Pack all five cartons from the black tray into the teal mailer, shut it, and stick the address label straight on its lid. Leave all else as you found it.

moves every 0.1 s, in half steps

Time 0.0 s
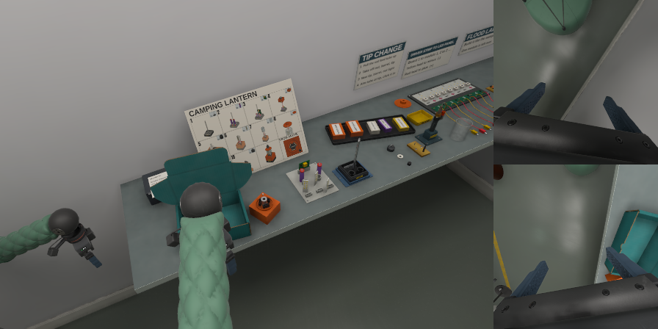C545 R466682347500600500438500579110e466641222 L331753396500600500438500579110e213742390

R498496500 L498498500
R498492500 L498494500
R496482501e501488508 L498482500e508486503
R496468499e501472508 L498468500e506470501
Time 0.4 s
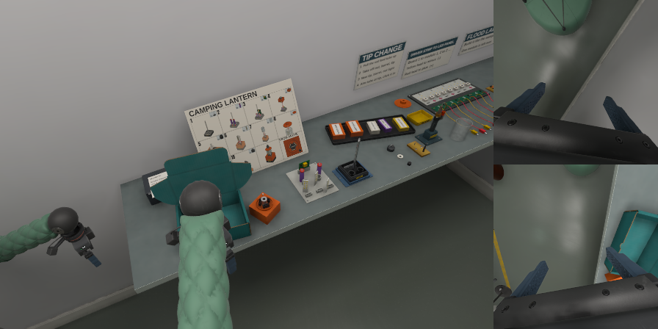C545 R466679347500600500438500579110e466640222 L331750396500600500438500579110e213741391

R496452499e501460508 L498454498e506458503
R498444498e501456510 L498446498e511458505
R498442500e501454510 L498442500e513458506
R498448500e501458510 L498450500e510458503
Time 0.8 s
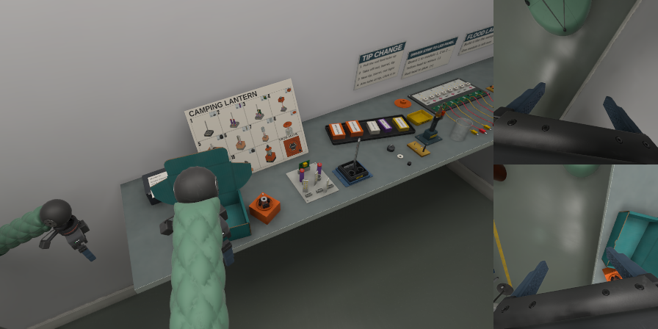C545 R465668347500600500438500579110e466630222 L331739396500600500438500579110e214732391

R498452500e501460510 L498454500e508458503
R498456500e501460510 L498458500e508458503
R496456501e501460508 L498456500e508458503
R496454501e501460508 L498456498e506458501
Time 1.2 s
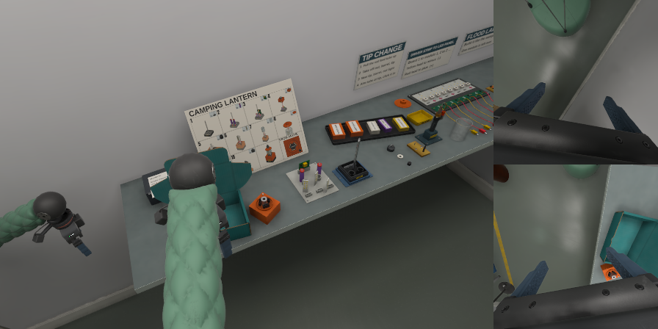C545 R466659347500600500438500579110e466621222 L331730396500600500438500579110e214723391

R496454499e501460508 L498456498e506458501
R498458498e501462508 L496458501e506458501
R498466500e501464508 L498466500e504458499
R498480500 L498482500e504474501
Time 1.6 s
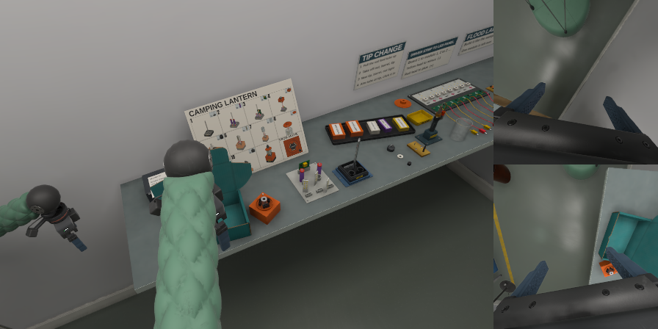C545 R466652347500600500438500579110e466612222 L331723396500600500438500579110e213713390

hold
hold
hold
hold
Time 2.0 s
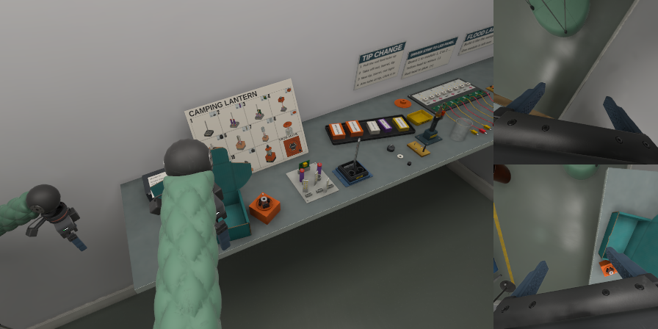C545 R466652347500600500438500579110e466611222 L331723396500600500438500579110e213712391

hold
hold
B501497502
B501494504
B502491505
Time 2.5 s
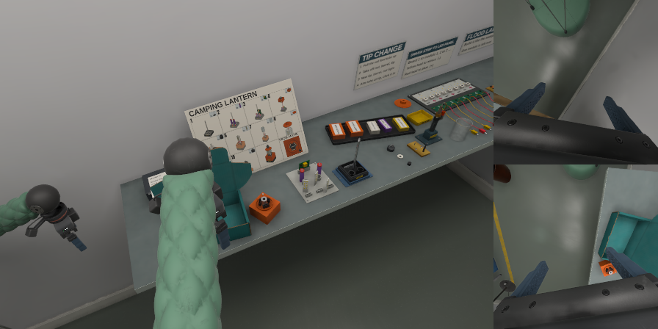C545 R466652348500600500438500578110e467611222 L331723396500600500438500578110e213712389

B503489506
B504486508
B504483511
B505480512
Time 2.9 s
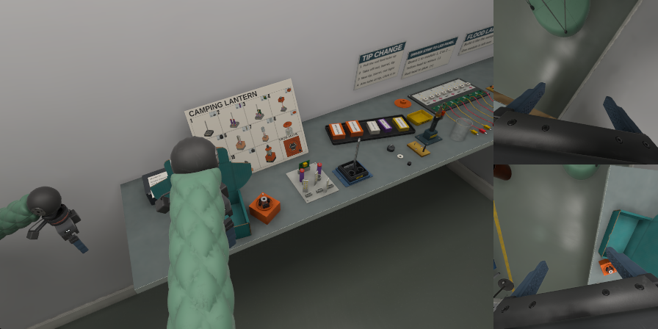C545 R469652349500600500436500577110e473611223 L333723393500600500436500577110e215712384

B506478513
B506475515
B507472517
B508469519
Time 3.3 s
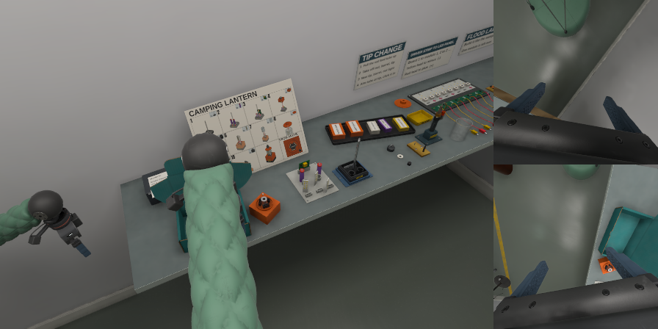C545 R474652350500600500433500574110e484611225 L336723389500600500433500574110e219712375

B509467520
B509465521
B510463522
R496496499 B510460524
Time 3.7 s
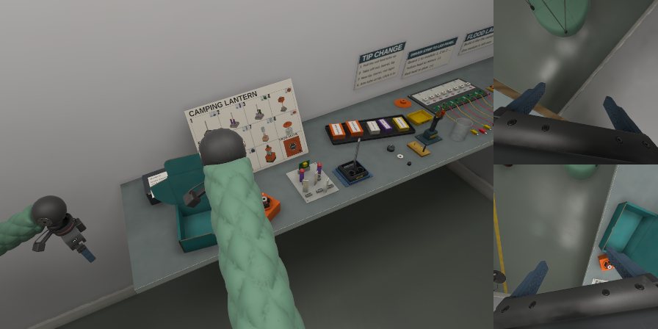C545 R482652353500600500428500570110e499611229 L342723383500600500428500570110e226712362

B511458525
B512456527
B512454528
B513451530
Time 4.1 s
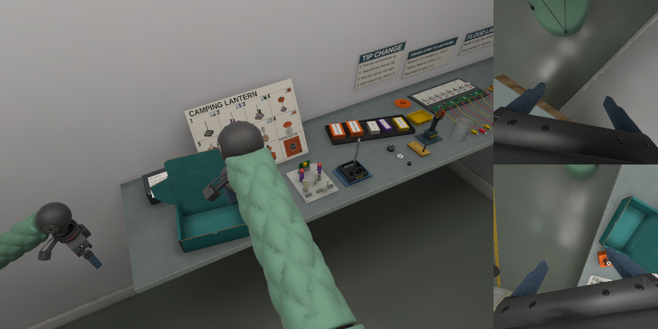C545 R491652357500600500423500564110e518611235 L349723376500600500423500564110e235712346

B513450530
B514447532
B514447532
B516444534
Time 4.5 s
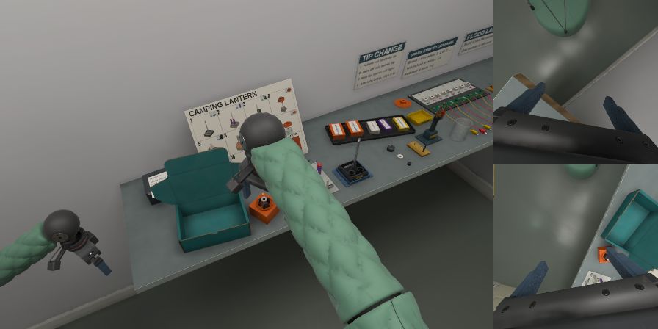C545 R501652363500600500417500556110e539611243 L358723369500600500417500557110e247712328

B516444534
B516441536
B516441536
B517439537
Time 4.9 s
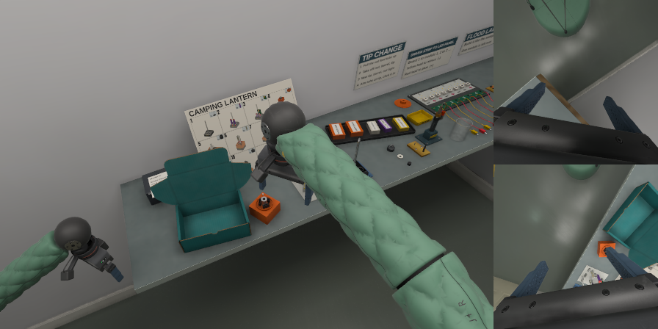C545 R512652370500600500412500548110e562611255 L369723362500600500412500548110e263712310

B517438537
B517438537
B518436539
B518436539
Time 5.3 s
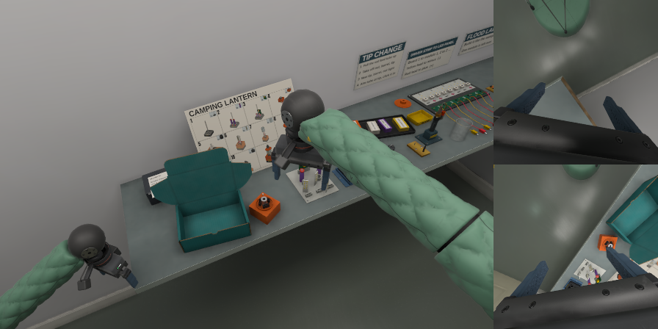C545 R523651380500600500407500538110e585611271 L382723355500600500407500538110e282712292

B517437538
B518435539
B518434540
B517436539
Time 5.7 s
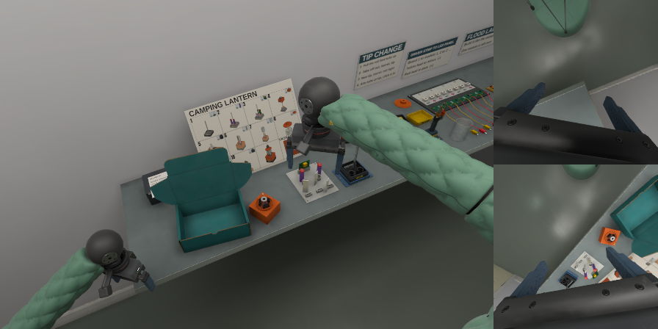C545 R532652389500600500404500528110e607611289 L394723350500600500404500528110e304712276

B518435540
B519435540
B518434539
B517436538
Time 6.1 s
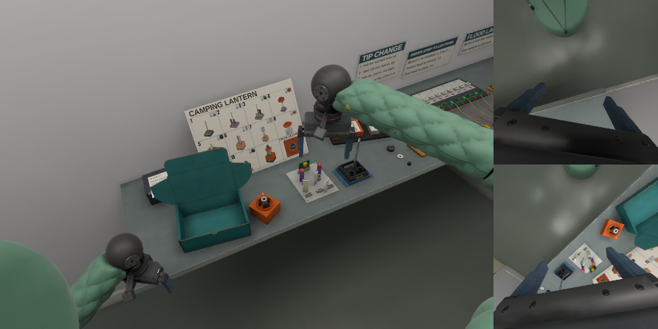C545 R542652402500600500401500516110e627611310 L410723346500600500401500516110e327712263

B518435539
B518437539
B518437538
B517439537
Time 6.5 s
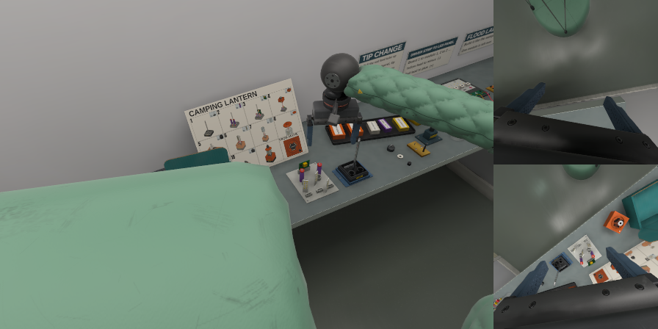C545 R549652415500600500400500505110e644611333 L425723344500600500400500505110e351712252

L498498498 B516440537
B516440537
B516441535
B516442534
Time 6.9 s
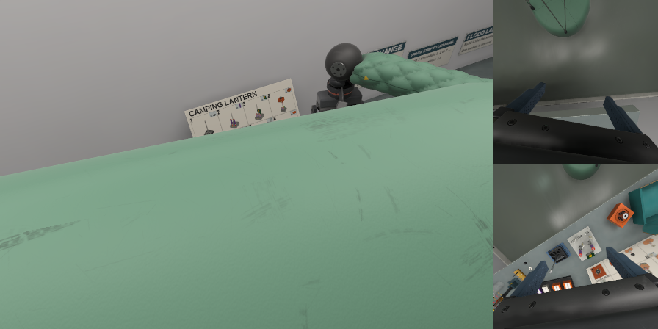C545 R554652427500600500400500494110e658611356 L438723344500600500400500494110e375712244

B515446533
B515446534
B514448531
B514449531
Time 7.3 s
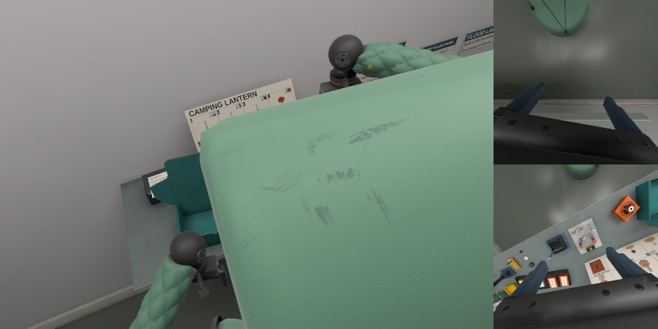C545 R558652439500600500401500485110e668611378 L450723345500600500401500485110e397712240

B513452530
B512454528
B512456526
B512457526
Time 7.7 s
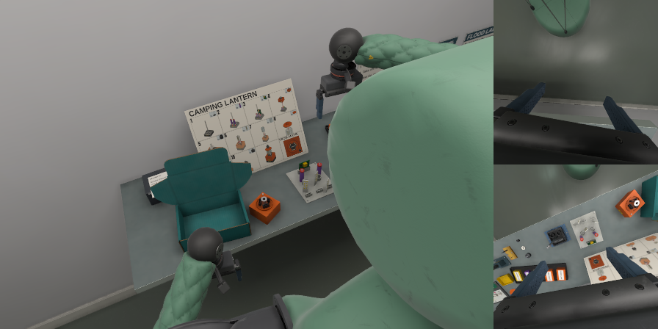C545 R561652449500600500403500476110e675611398 L461722347500600500403500476110e416712237

B511460525
B509462523
B509465521
B509467520
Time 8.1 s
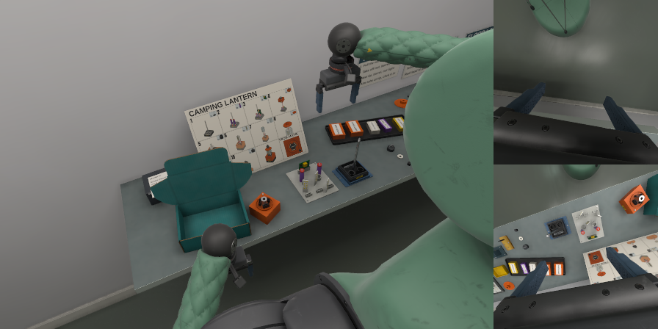C545 R562652458500600500405500470110e679611414 L469723349500600500405500470110e432712237

B508470517
B507472516
B506475515
B505478514
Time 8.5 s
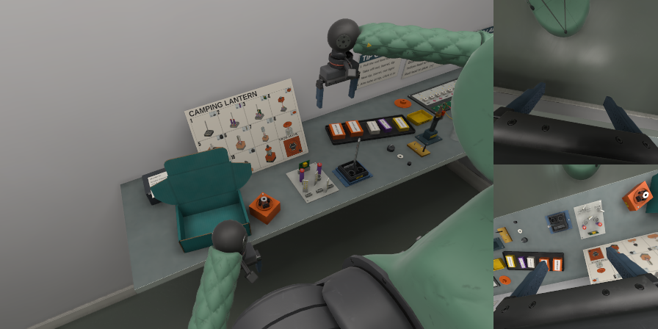C545 R563652465500600500406500465110e682611426 L475723351500600500406500465110e444712237

B505480512
B504483510
B504486509
B503489507
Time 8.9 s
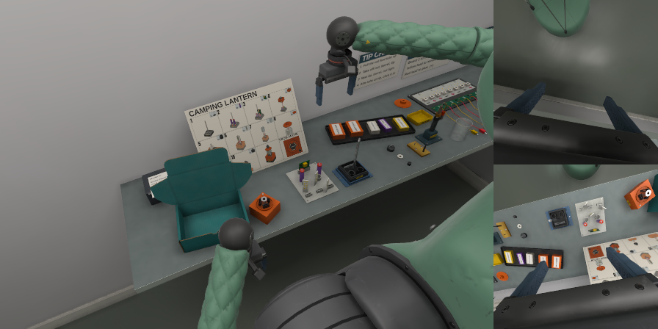C545 R563652468500600500407500463110e683611434 L479723352500600500407500463110e451712237

B502492505
B501495503
hold
R499496496
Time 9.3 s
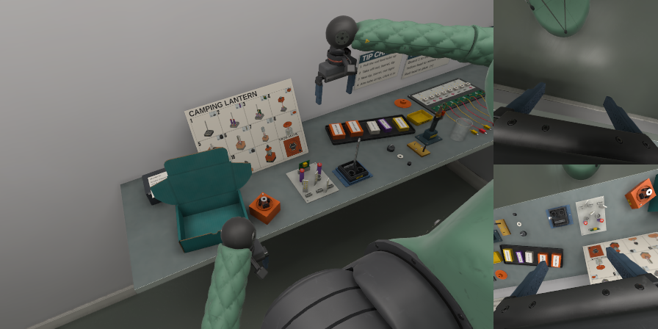C545 R563652470500600500408500461110e683611437 L480723353500600500408500461110e454712238

hold
hold
hold
R503500492478518503460 L488482502502508500460e460482515
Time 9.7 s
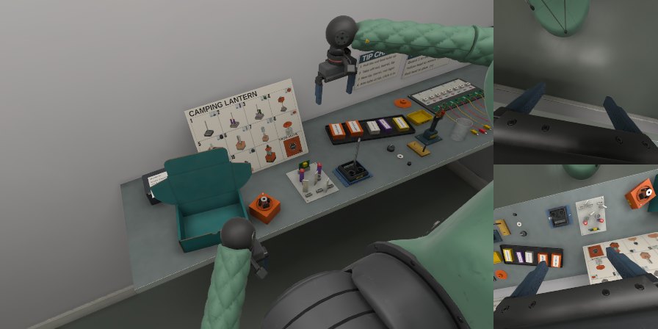C545 R562652470500600500408500461110e684611437 L480723353500600500408500461110e454712238

R506504483456538504460 L476464503502518500460e416456523
R506506481438554502460 L461444507502528500460e379428530
R505506479425562500468 L451432511504534497460e361404533
R504506481419568495500 L447428511503536496460e361390529
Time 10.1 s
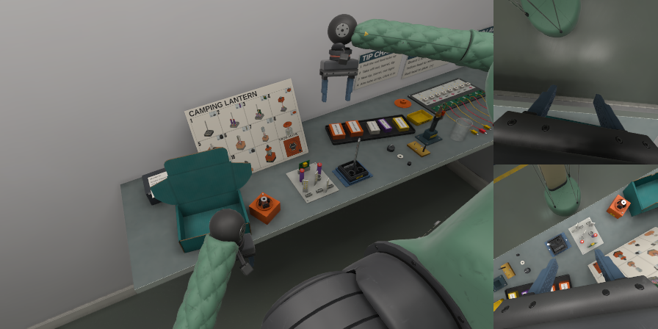C545 R564653467491591460401490499070e683616436 L473713355500600502402501479064e431698242

R504506485416570489500 L447428509504536497460e370380525
R505508491415574483500 L445430511504538497478e378372524
R504508497416574479500 L446436515504538497500e394370522
R503510506418574473500 L442442520504538497500e416384519
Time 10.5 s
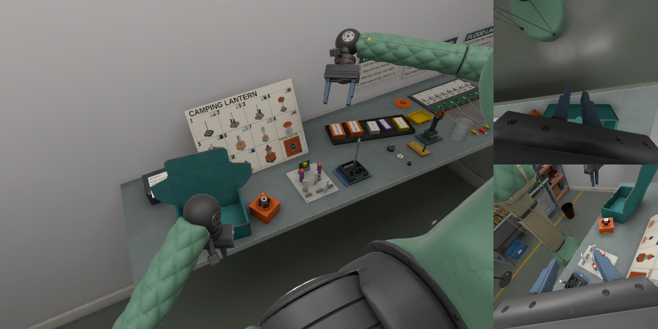C545 R564656465468557425414516549065e686625433 L461699358503600503400503506020e405671245

R500514516419572468500 L440450522504538497500e445418513
R497520525421572464500 L437458527506538497500
R496524531422572462500 L435466531506536497500
R495528537424572458500e533512477 L432472535504536497500
